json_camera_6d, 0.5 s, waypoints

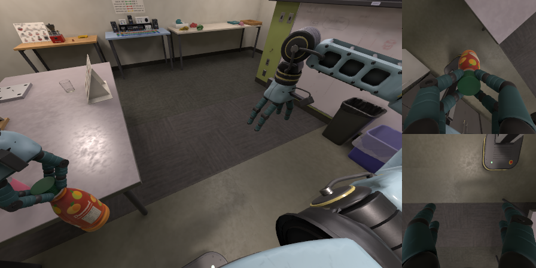R 234 -52 493, 0 71 70, -90 30 -31, 112, tips 19 -66 131, 19 66 131, -19 66 131, -19 -66 131. L -309 107 287, 0 71 70, 28 -67 69, 16, tips 18 16 130, 19 -16 130, -19 -13 130, -19 12 130. Base. Camera 1425, 0 -71 -71
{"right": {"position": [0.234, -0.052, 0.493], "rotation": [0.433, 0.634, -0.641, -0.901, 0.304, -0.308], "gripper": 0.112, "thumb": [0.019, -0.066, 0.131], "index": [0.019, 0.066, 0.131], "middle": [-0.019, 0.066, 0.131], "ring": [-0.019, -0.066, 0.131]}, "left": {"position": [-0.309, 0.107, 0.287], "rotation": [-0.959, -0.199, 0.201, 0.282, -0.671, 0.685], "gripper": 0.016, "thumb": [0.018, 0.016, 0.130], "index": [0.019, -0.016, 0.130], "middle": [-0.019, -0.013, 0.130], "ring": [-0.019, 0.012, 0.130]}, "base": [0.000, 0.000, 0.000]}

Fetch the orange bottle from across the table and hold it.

{"right": {"position": [0.234, -0.052, 0.492], "rotation": [0.434, 0.634, -0.640, -0.901, 0.305, -0.308], "gripper": 0.112, "thumb": [0.019, -0.066, 0.131], "index": [0.019, 0.066, 0.131], "middle": [-0.019, 0.066, 0.131], "ring": [-0.019, -0.066, 0.131]}, "left": {"position": [-0.308, 0.106, 0.285], "rotation": [-0.959, -0.200, 0.200, 0.282, -0.671, 0.685], "gripper": 0.000, "thumb": [0.017, -0.009, 0.116], "index": [0.024, 0.021, 0.104], "middle": [-0.014, 0.014, 0.115], "ring": [-0.014, -0.016, 0.114]}, "base": [0.000, 0.004, -0.003]}
